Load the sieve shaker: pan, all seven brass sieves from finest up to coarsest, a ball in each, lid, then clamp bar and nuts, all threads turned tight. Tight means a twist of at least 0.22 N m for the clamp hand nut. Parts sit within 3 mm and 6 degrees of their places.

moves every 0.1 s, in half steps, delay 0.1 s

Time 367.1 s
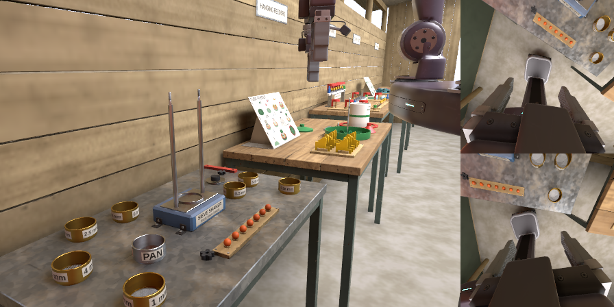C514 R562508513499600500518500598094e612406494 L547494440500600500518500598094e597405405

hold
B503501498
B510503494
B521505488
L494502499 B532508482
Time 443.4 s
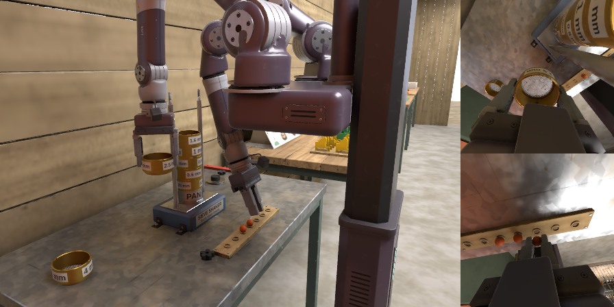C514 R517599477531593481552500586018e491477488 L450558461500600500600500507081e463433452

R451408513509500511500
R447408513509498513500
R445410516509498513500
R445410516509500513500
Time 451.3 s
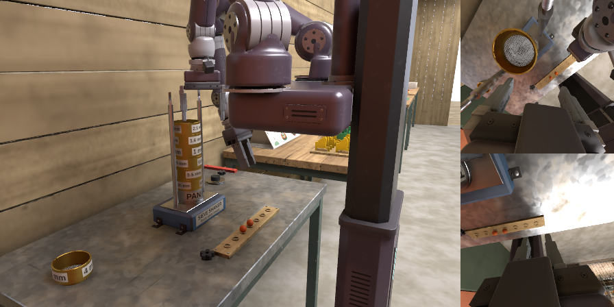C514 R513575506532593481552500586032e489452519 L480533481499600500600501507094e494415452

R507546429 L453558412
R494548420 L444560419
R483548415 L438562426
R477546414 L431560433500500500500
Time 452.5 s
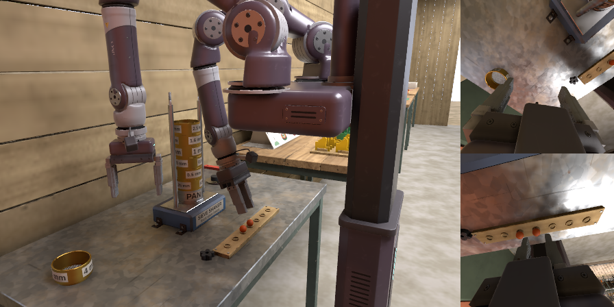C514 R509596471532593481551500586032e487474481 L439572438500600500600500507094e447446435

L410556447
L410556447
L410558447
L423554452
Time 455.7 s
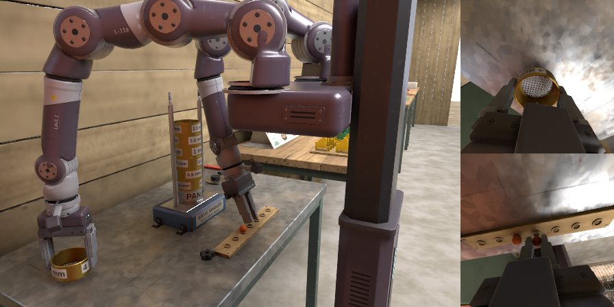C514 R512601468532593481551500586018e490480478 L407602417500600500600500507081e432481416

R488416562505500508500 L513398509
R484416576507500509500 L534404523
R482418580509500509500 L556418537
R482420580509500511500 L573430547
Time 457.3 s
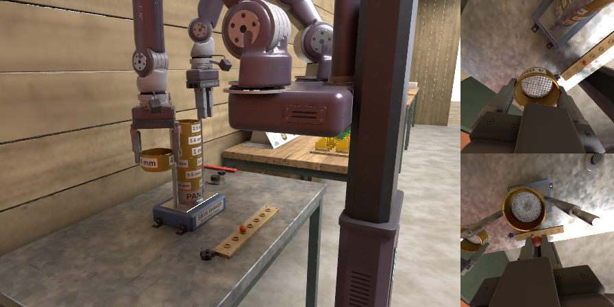C514 R478531491501600500552500586018e515415493 L453552448500600500600500507081e463426442

R439490528
R470498519
hold
hold
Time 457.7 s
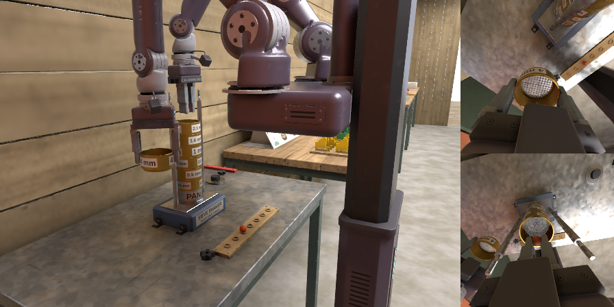C514 R467528495501600500552500585018e511418495 L453552448500600500600500507081e463426442

hold
R500530498
R500558498
R500564500 L500498500
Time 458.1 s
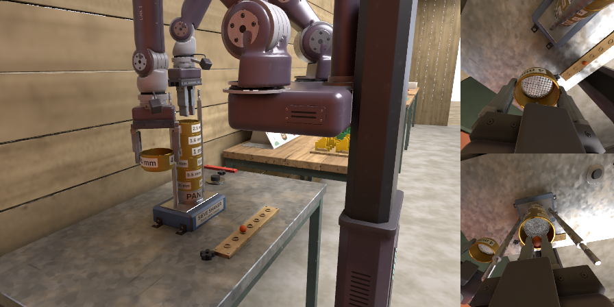C514 R467533495501600500552500585018e509419495 L453552448500600500600500507081e463426442

R500550500
R502532500 L502498500
R504516500500500502510
hold
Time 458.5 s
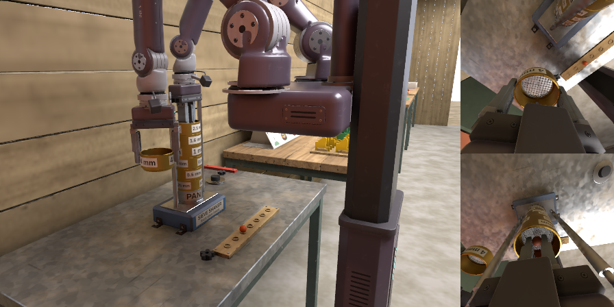C514 R466542495500600500552500585018e502425495 L453552448500600500600500507081e463426442

hold
hold
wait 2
R502494500
R502466500
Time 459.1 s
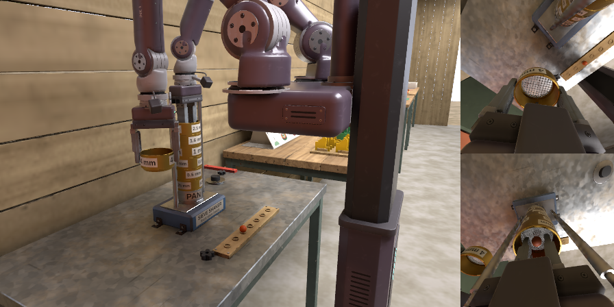C514 R467542495500600500552500585028e502425495 L453552448500600500600500507081e463426442

R508438495
R540444478
R573470466 L506496503
R591504483 L524480520
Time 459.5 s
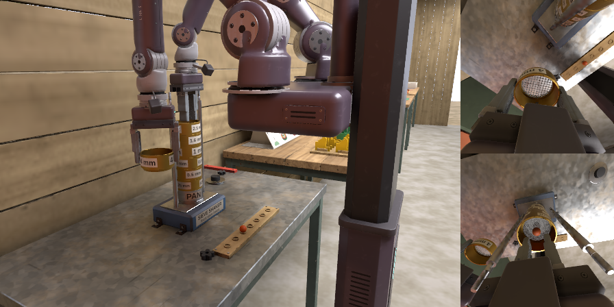C514 R469533493499600500552500585028e509419494 L453552448500600500600500507081e463426442

R592532513500498498532 L544462540
R585548542 L558450556
R574556559e486524538 L563444566e547474511
R559560570e479536552 L564442572
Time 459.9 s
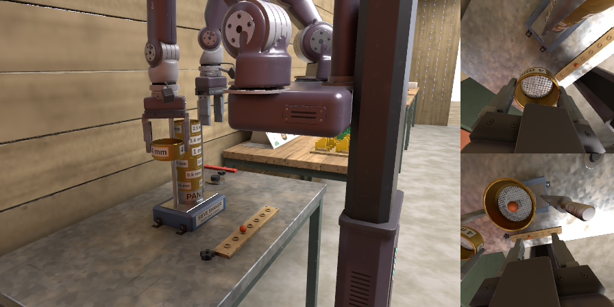C514 R487538494500600500551500586060e513416495 L461546455499600500600501507081e473421445

R544562578e474546563 L564442574
R527562584e469552573 L560440578500500500500e552482493
R511562585e472556581 L554442579e564478496
R493562589e478558579 L543444584e548486499
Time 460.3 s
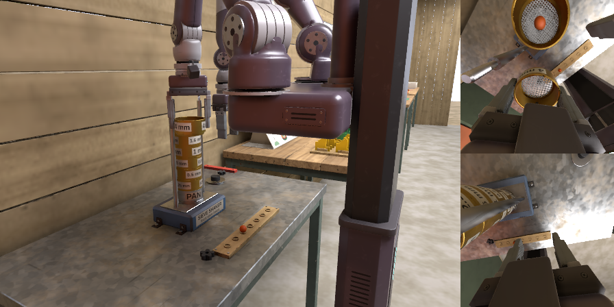C514 R497551510500600500551500586060e507425508 L473533471499600500600501507081e489413447

R479558591 L523448588e531498505
R471554593 L480462584e498510522
R467554594 L443482574e473522533
R465554594 L431494555e465524532
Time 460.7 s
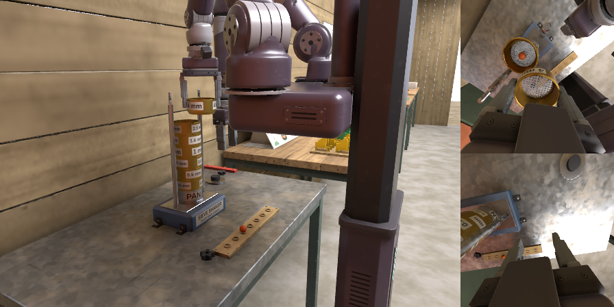C514 R495564529501600500551500586060e502438525 L477523488500600500600500507081e495412449

R465554592 L445498536e472520523
R469556592 L472498517e485510512
R471556591 Le496504504
R471556593 L500500498
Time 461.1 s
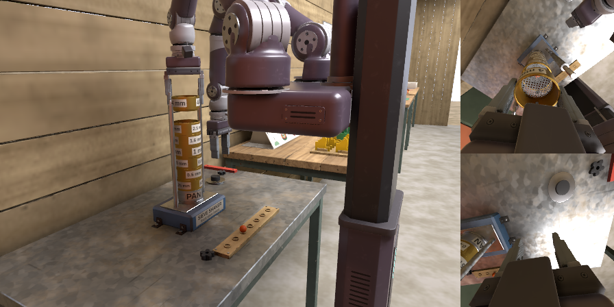C514 R488577548501600500551500586060e500451539 L466522497500600500600500507081e490416454

R471558593502500502500
R471558591
R475556587 L502498498
R479544572
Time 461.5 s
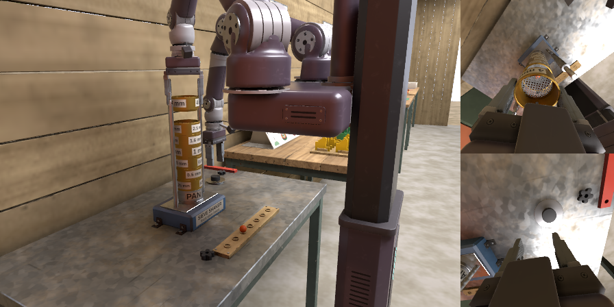C514 R482589567501600500551500586060e502467549 L466522497500600500600500507081e489416454

R483532554
R491516529
hold
hold
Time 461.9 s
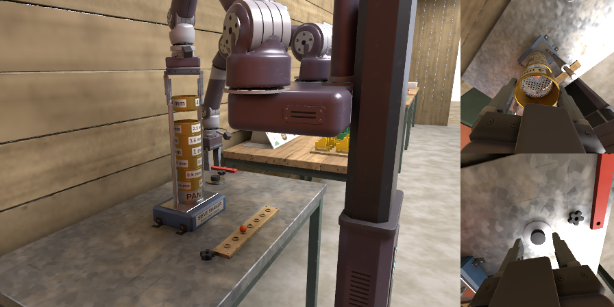C514 R479596579501600500551500586060e504479553 L466522497500600500600500507081e490416454

hold
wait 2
R498500498
hold
hold
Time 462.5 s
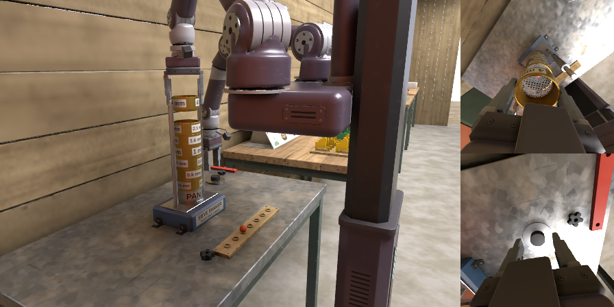C514 R479596579500600500551499586060e503479553 L466522497500600500600500507081e490416454

hold
L502518498
L502538496
R500498500 L502540496
L502528496
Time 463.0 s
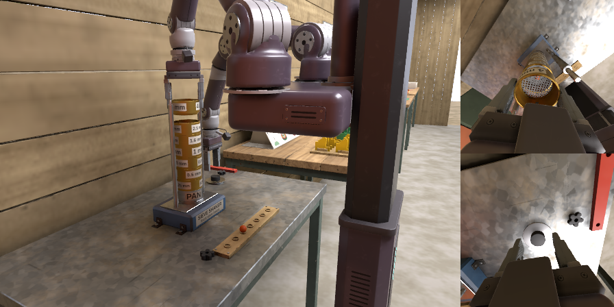C514 R479596579500600501551499586060e503479553 L466526497500600500600500507081e488418456

L504520496
L504512496
L504508498
L502508498
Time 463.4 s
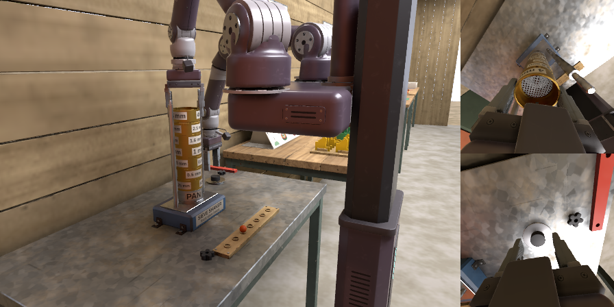C514 R478596579500600501551499586060e503479553 L466531496500600500600500507081e487420459

hold
hold
L502502498500500500513
hold
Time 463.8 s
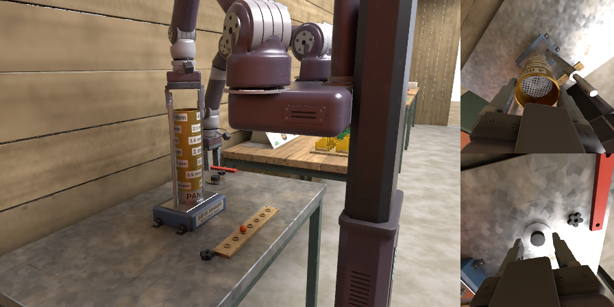C514 R479596579500600501551499586060e503479553 L466532496500600500600500507081e487420459

hold
hold
R504502498 L502494498
R515520488 L502466498
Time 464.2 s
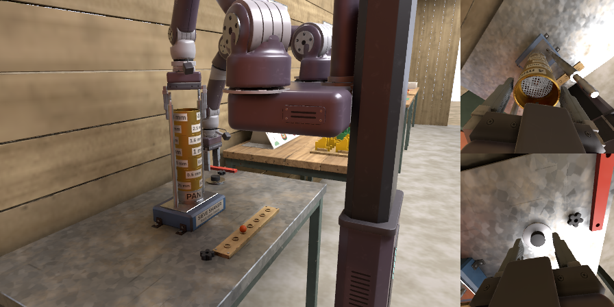C514 R478596579500600501551499586060e503479553 L466532496500600500600500507094e487420459

R526540481 L506440495
R522548484 L534440478
R511540491 L564460459
R504524496 L585482447
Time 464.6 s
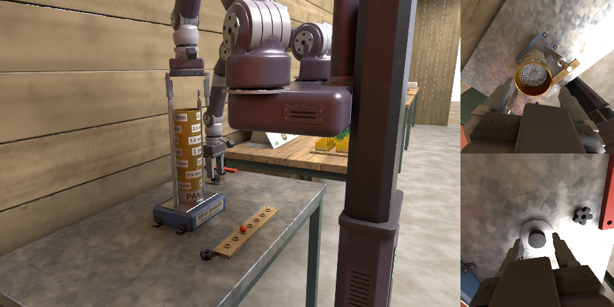C514 R482604577500600500551500586060e504484553 L471522494500600500600500507094e491415453

R502512498500500502464 L590498441498498500500
L582518431498492498500
L565536427495486494500
L535558426493478491500e491512513
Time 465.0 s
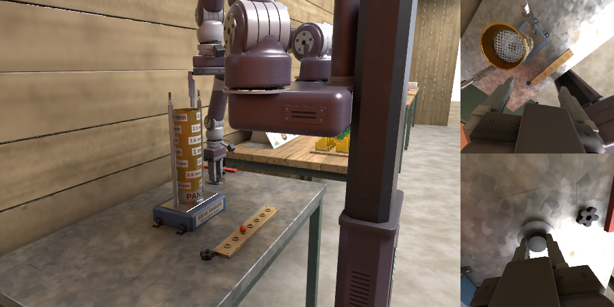C514 R483607576500600500551500586037e504488553 L488524481500600500599500511094e500409446

L505574429493472489460
L481582436493470489460
R500492498 L470584441491468491460
R500464498 L467586447489468491477
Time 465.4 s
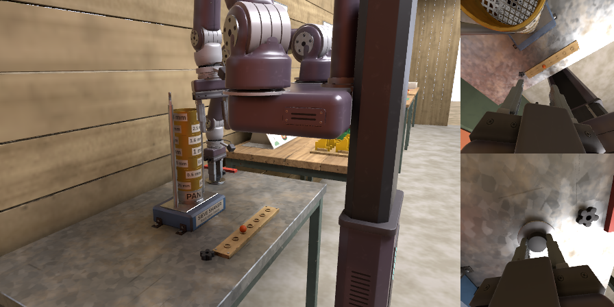C514 R482607576500600500551500586037e504488554 L488540468508600495595493530054e494414452

R500430498 L471588449489468493500
R501404494 L484588457489468493500
R505394485 L499590466487466493500
R510400461 L516590478487466493500
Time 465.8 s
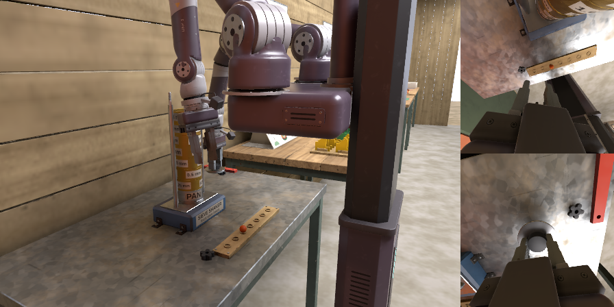C514 R482592576499600501551500586037e504475553 L483558459517598490584490553031e476430461

R518412436 L531590489485468495500
R524422417 L546586499485468495500
R525430409e499448472 L555584510485468495500e538592520
R525432405498500498500e499456474 L562582516487468495500e546590521
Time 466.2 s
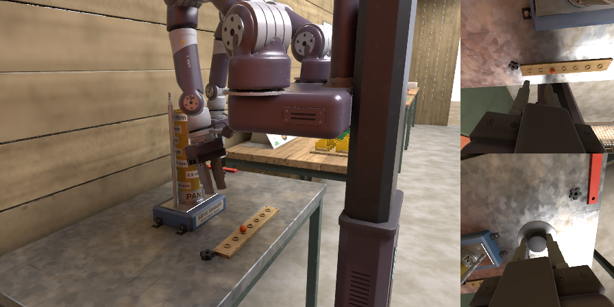C514 R486574562499600501551500586037e505454546 L490578457525596484569494572031e472451469

R527432405e500424442 L562578514487470495500e543586530
R527432405e507426435 L550564513490476497500e533572529
R525434405e513430430 L537548510492482497500
R525432405e517432430 L521524508
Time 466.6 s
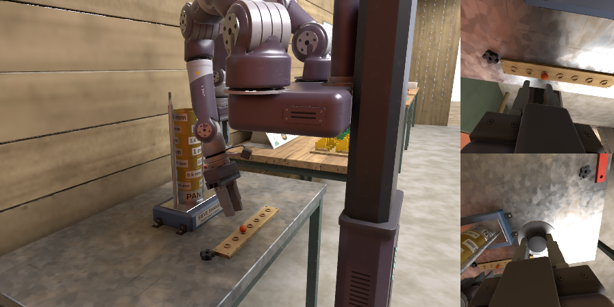C514 R491561543499600501551500586037e505438534 L501593460531593480554500584031e481470475

R525436407e523436429
R520446424e524448439
R516460444e519464452
R509478469e512480475
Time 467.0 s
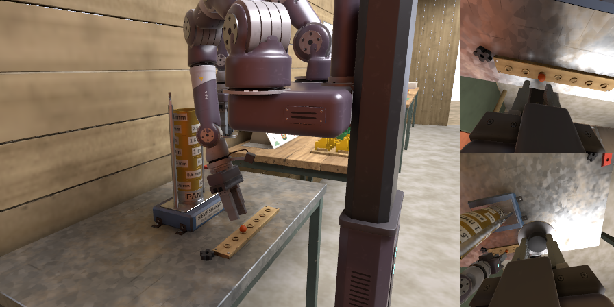C514 R495549526499600501551500586037e510425520 L503595461532593480551500586031e482473476

R503492488e503494490
Re500500498
hold
L502504500
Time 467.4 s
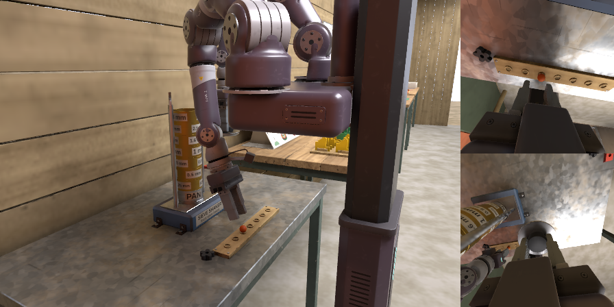C514 R496547523500600500551500586037e511422517 L503595461532593481552500586031e482473476

L510524503
L519544506
L520546502
L514536497
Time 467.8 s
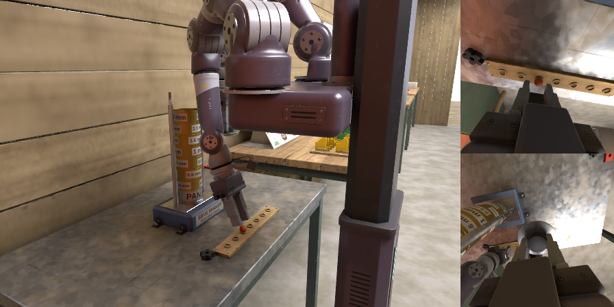C514 R496547523500600500551500586037e511422517 L506601462532593480552500586031e484478477

L508520495
L504510498
hold
hold
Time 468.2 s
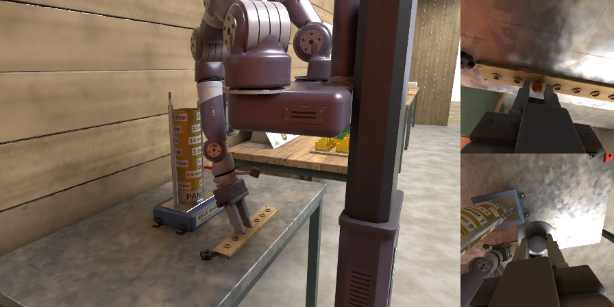C514 R496547523500600500551500586037e511422517 L507606461532593481552500586031e486483477

hold
L500498500500500500477
hold
L502500498
hold
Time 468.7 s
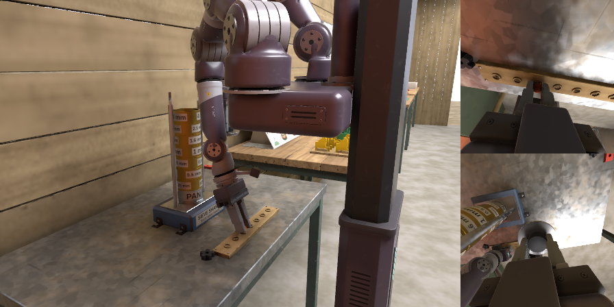C514 R496547523500600500551500586037e511422517 L507605461532593481552500586018e486483477

L502496498
L498468498
L492436501502500502500
L472418499503500506500
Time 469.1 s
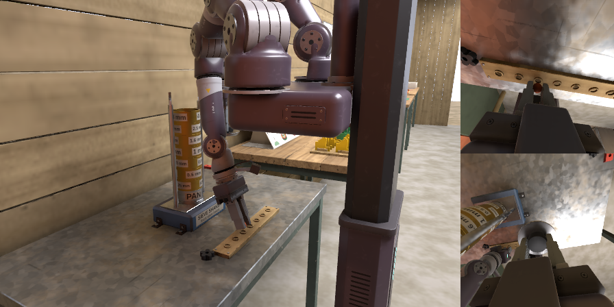C514 R496547524500600500551500586037e511422517 L507601461532593481551500586018e486481477

L451412497503500508500
L437414496505500510500
L435416496505500510500
L433418497505500510500
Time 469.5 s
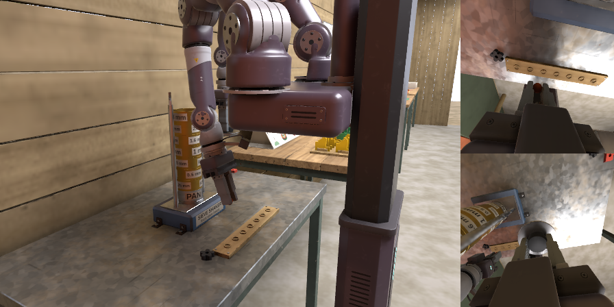C514 R496547523500600500551500586037e511422517 L496583461527595485551499586018e481462472

L434416499505500512500
L436414502505500512500
L445412510505500512500
L456410523505500512500
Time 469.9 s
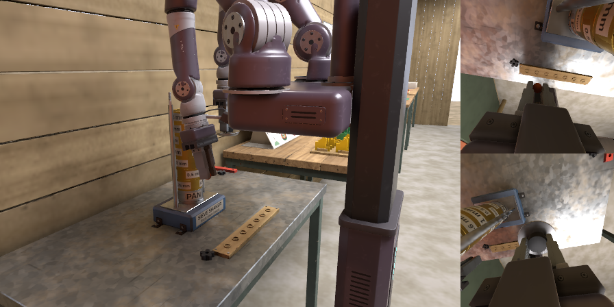C514 R496547523500600500551500586037e511422517 L482565461520597489551499586018e473442465

L467406533505500512500
L482406544505500512500
L495410553505500512500
L506412562507500511500
